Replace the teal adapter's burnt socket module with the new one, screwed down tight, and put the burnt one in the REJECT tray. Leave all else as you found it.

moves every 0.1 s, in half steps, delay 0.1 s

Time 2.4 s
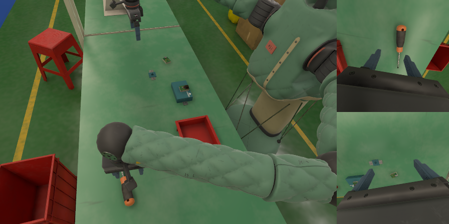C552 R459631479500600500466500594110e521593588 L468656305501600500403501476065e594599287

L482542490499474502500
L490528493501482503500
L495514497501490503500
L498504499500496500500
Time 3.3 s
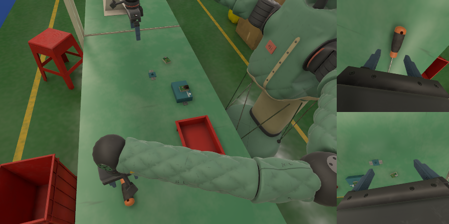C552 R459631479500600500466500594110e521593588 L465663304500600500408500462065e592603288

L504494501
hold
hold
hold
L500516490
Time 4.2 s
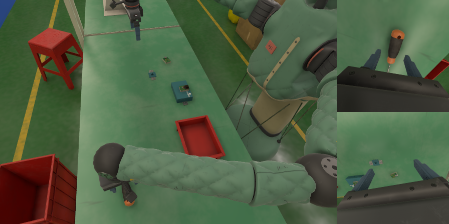C552 R458631479500600500466500594110e521593588 L464673301501600500407501463065e591606289

L503522499
L503506499
L503500499
hold
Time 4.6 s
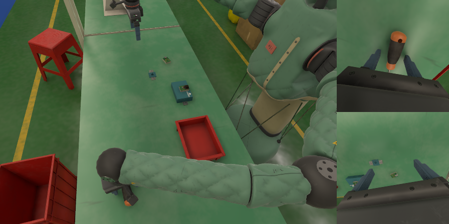C552 R459631479500600500466500594110e521593588 L465676301501600500407500463065e591608288

L502498501500500500460
L502498501500500500460
L503498499502500501460
hold
L503496499500500500460
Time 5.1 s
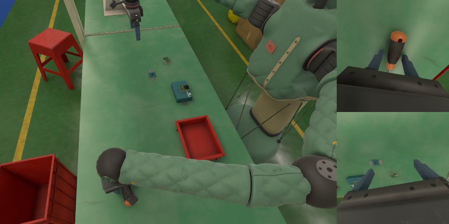C552 R459631479500600500466500594110e521593588 L465677301500600500407500463033e591609288

L502496501500500500490
L502496501499500502490
L503496499499500502490
L503496499500500500500
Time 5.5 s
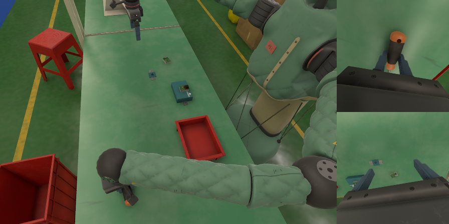C552 R459631479500600500466500594110e521593588 L465677301500600500407500463032e591608288

hold
hold
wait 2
L503472499500502500500
R504496498500502500460 L503446499498506499500
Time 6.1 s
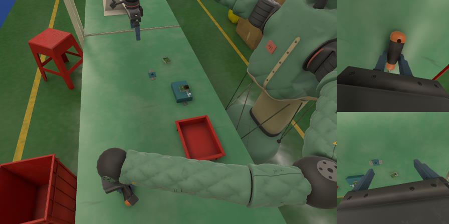C552 R459631479500600500466500594110e521593588 L465676301500600500407500463032e591608288

R510494492502510501460 L503430499496518499500
R518492488506518502460 L504430501492530497500e480470518
R524490480508526503466 L508430503490536498500e484466516
R530490474509534501500 L510430507490536498500e488468514
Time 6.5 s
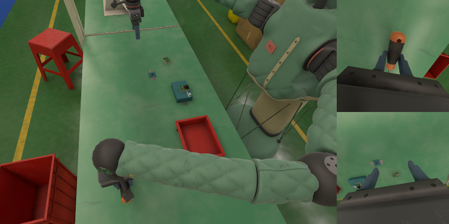C552 R461630477499600503476497597061e520591586 L465662301501600495402500479032e591600289

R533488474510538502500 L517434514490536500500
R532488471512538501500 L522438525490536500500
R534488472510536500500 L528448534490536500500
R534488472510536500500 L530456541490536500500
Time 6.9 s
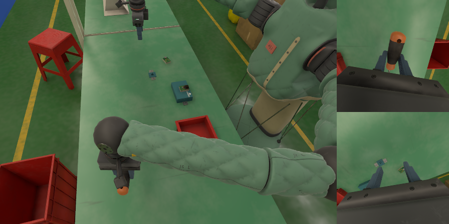C552 R467628471500599511503489599058e517588580 L468649305499599487400500506032e595593288

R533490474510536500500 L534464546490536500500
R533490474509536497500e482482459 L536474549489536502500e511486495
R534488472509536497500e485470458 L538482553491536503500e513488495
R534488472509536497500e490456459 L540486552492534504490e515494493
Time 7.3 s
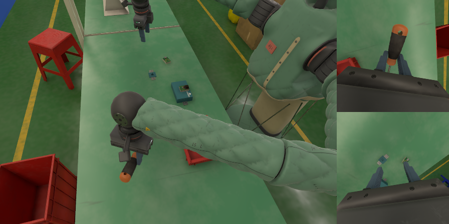C552 R474627466506598517530482594058e515582574 L475642316493598480406500533022e601589285

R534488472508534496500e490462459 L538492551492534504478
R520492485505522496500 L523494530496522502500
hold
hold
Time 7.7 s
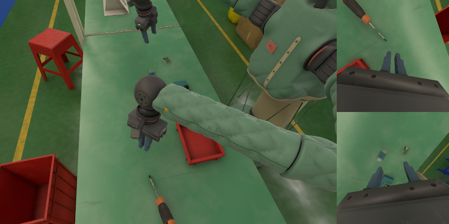C552 R479625461512597521548476585058e514577570 L481641324486596477414500551000e604587283

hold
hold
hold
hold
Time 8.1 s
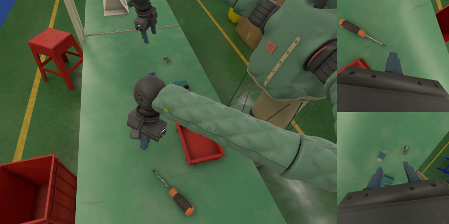C552 R479625461512597520547476585058e514577570 L481641324487597478414500551000e604587283

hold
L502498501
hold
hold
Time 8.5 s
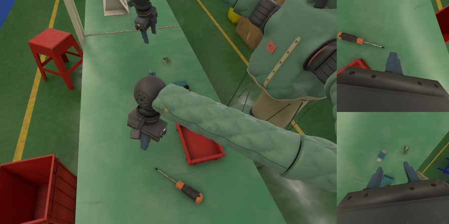C552 R479625461512597520547476585058e514577570 L481641324487597478414500551000e604588283

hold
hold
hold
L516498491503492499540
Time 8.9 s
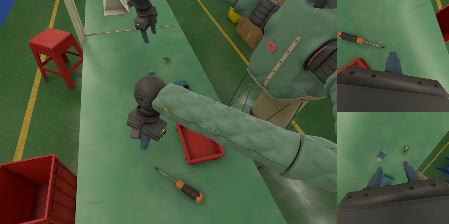C552 R479625461512597520547476585058e514577570 L481641324487597478414500551000e604587283

L533498481504484498540
L548498470507474497540
L557498464509468497540
L559504463509466497540
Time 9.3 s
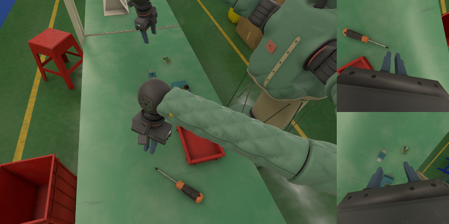C552 R479625461512597520547476585058e514577570 L489642319491598480407499538034e612589278

L558510465509466497523e535512481
L557518467509466497500
L554522467511466498500
L550530469511468498500
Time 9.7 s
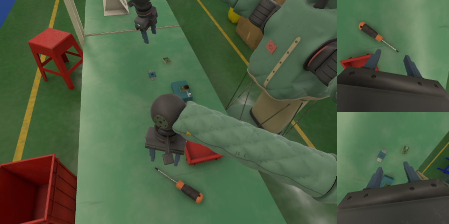C552 R479625461512597520547476585058e514577570 L501645311498599486401499513064e622592273

L549536471510466500500
R502498501 L544544475510466500500
L538548477510466500500e529528486
L531550483509468501500e521524490
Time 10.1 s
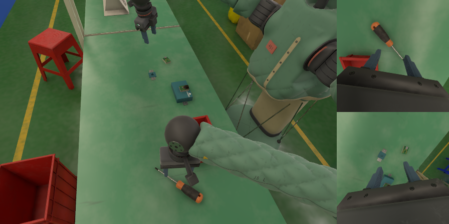C552 R479625461512597520547476585058e514577570 L511654305501600494401500487064e632598269

L526548487508470503500e521528490
L518536491506478502500e508522496
L511520495504480501500
L507508500502458501500
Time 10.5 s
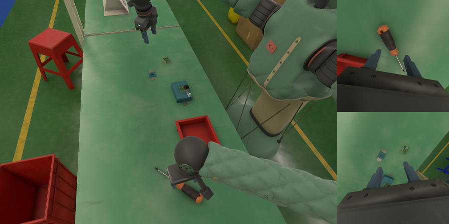C552 R479625461512597521547476585058e514577570 L515663302500600499405500469064e637601267

L503498502502434501500
L501496503500422500500e485496504
L502496501500424500500
L501496503500452500500
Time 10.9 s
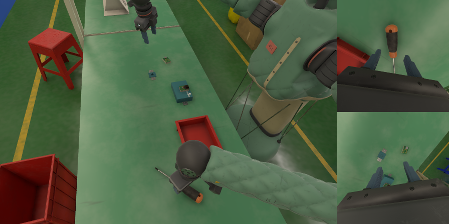C552 R479625461512597521547476585058e514577570 L516665302500600500432500427064e638601267

hold
hold
hold
hold
hold
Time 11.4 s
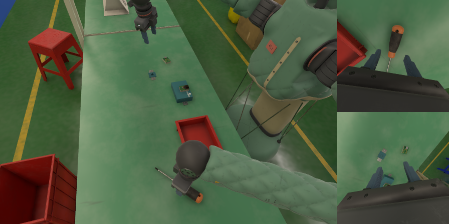C552 R479625461512597521547476585058e514577570 L516665302500600500443500418064e638602267

L499494504
hold
hold
hold
L509512497
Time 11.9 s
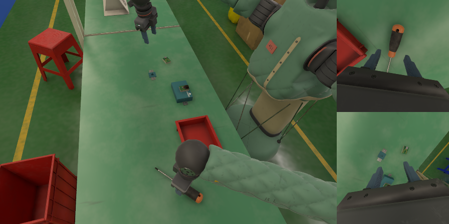C552 R479625461512597521547476585058e514577570 L516665302500600500443500418064e638602267

L516530491
L513540492
L507542497
L502532501
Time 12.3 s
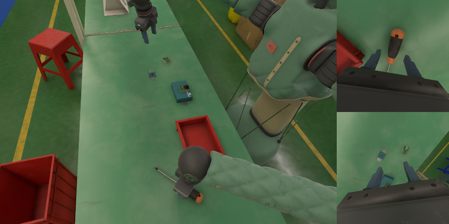C552 R479625461512597521547476585058e514577570 L518673300500600500443500418064e640605266

L501520503
hold
hold
L502496501499500502460
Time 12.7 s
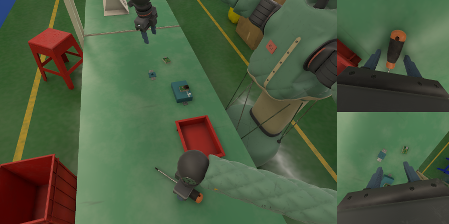C552 R479625461512597521547476585058e514577570 L518676300500600500443500418064e639606266

L502496501499500502460
L502496501500500500460
L501496503500500500460
L501496503498500499490
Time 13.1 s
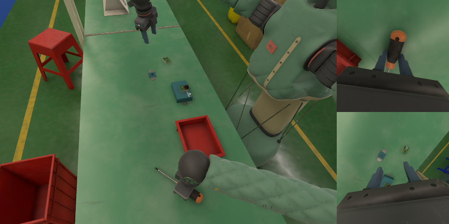C552 R479625461512597521547476585058e514577570 L518676300500600500443500418032e640606266

L501496503498500499490
L502496501500500500490
hold
hold
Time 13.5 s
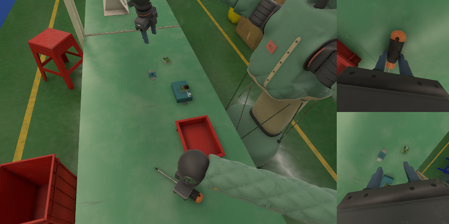C552 R479625461512597521547476585058e514577570 L518676300500600500443500418032e639606266

hold
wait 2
L502472504500502500500e488490504
L502448504498506499500e484480506
L502440501497518498500e484478506
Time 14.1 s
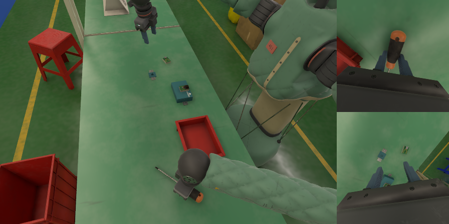C552 R479625461512597521547476585058e514577570 L518671300500600500441500419032e640604266

L502446501495530494500
L502446504495536494500
L503450507495536494500
L503448509492536494500
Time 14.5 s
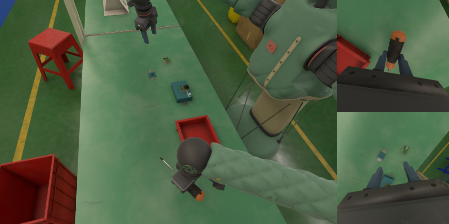C552 R479626461512597521547476585058e514577570 L518660301504600495423500437032e638600267

L505450513492536494500
L506450519492536494500
L506454523492536497500e479478510
L507458529492536497500e479478510
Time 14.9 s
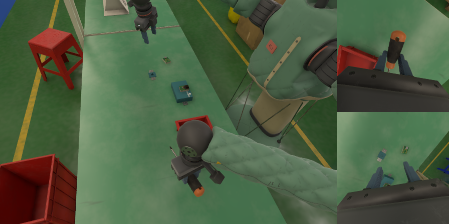C552 R479625461512597521547476585058e514577570 L519650304505599488408500460032e636595268

L507462532492536497500e479482510
L507466536492536497500
L508472542491536499500
L508478545491536499500
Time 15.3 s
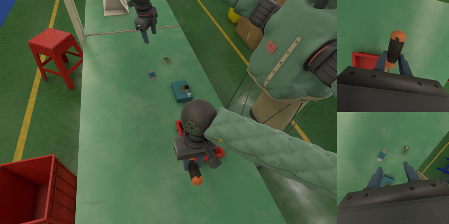C552 R479625461512597521547476585058e514577570 L521644312502598480401500487032e634591269

L508482545491536499500
L507484546491536499500
L507488546492536502500
L509490547492536502500e483490507
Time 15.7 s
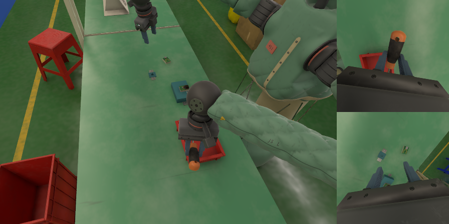C552 R479625461512597520547476585058e514577570 L522641321496596474401500514032e632590270

L507490549492538502500e483488507
L507490549493536503500e483492507
R503498499500502500500 L507492546493534503500
R509496494503510499500 L507492546492536504500
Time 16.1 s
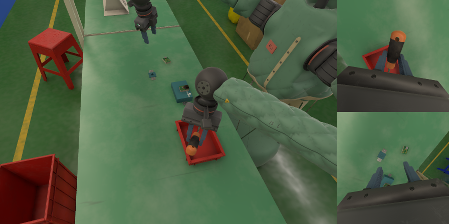C552 R479625461512597520548476585058e514577569 L523640331487595470409500541032e631587271

R518492488504518498500 L506492548492538504500
R528490481505526496500 L507490549494536505500
R533488474507534493500 L506490551494536505500
R535488471507536493500 L506492548494536505500e489494505
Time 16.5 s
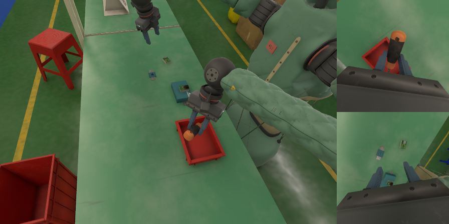C552 R484624457519596522562471573058e513575565 L524638342475592470424500564032e630586272

R537488472507536493500e490486466 L506492551494536505500
R537488472507536493500 L508490552494536508500
R537488472506538492500 L506490551494536508500
R535490471504538491500 L506490551495538507500
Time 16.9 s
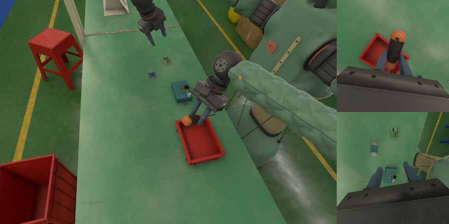C552 R492622450530593520578464551058e512572561 L525637353462589474444500583032e629585272

R533488470504536491500 L505490552497538508500
R535488471504536491500e494492477 L507490553497536508500
R535488471503536492500 L508492552497536508500
R535486471501536491500 L507490553499536509500e494504501
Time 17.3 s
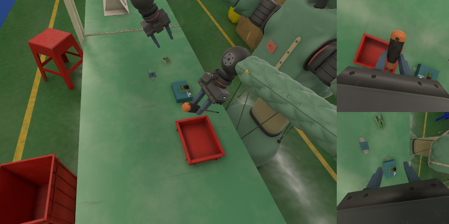C552 R499620443541590513586457527058e512570558 L526636364451586484470500595032e629586272

R533488470502536490500 L508490552499536509500e497502501
R534488468501536488500 L508490555499538509500
R533488470500536490500 L507490553499536509500
R533488470500536490500 L508490555500536510500
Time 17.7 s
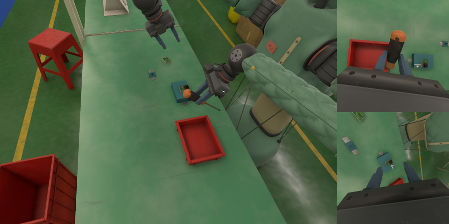C552 R506618436550587502587450503058e512569558 L528634375443582498497500600032e629586272

R533488470500536490500e499498497 L510492556502536508500
R533488467497536491500e502496501 L508492555502536508500
R533488467497538491500 L510490556502538508500
R532488468497536491500 L511490554503536509500
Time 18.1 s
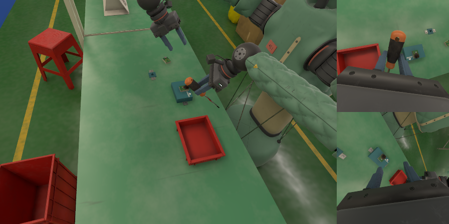C552 R513616429554583486580444480058e513567559 L529633387440578515524500597032e628588272

R532486468497536491500 L511490554504536508500e492512502
R531486466494536491500 L510490556504538508500e491506503
R530488467494536491500 L510490556504536508500
R529490469494536491500 L511490554504534508500
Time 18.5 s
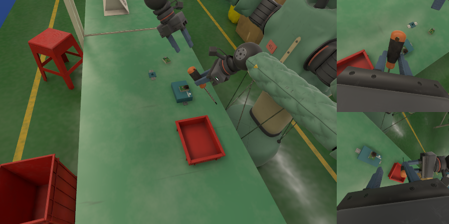C552 R519614421554578469568438461058e515566562 L531632399442574533550500587032e627589272

R528488471496534492500e505494506 L512490550504532508500
R520490478496526495500e505492503 L511492537504526505500
R513492485495516497500e500498500 L507494525503518502500
L504496512
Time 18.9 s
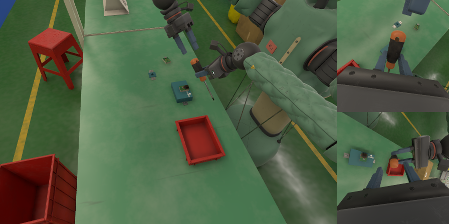C552 R524612416550575457556434451058e517564565 L533630407447571546565500576032e625591272

R503496499500502500500
hold
hold
hold
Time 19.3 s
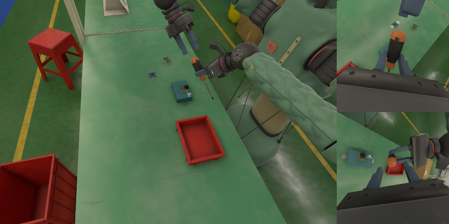C552 R524612416550575456556434450058e517564565 L533630407447571547566500575032e624591273

hold
R502496504 L502498501
L502500501
R503496502
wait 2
